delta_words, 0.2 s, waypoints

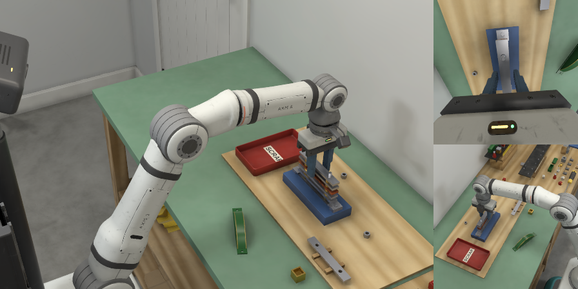R 241 1049 1245, 0 100 0, -88 0 -47, 34. Base. Camera 1154, -1 62 79, 100 1 0

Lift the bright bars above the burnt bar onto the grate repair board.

R right 0 tipaway 0 close 34 B500500500
